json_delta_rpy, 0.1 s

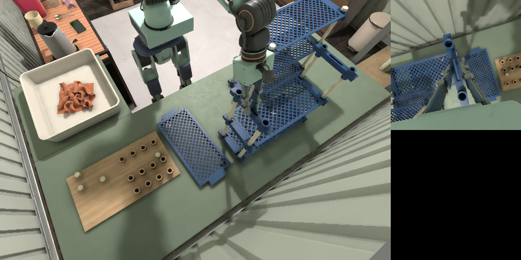R 707 5 1185, 35 0 -94, -1 -100 -1, 22. Base. Camera 887 -336 1738, -34 23 -91, 53 84 1

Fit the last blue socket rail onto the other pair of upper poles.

{"arm": {"position": {"x": -1.3, "y": 0.7, "z": -4.3}, "grip": 0.01}}
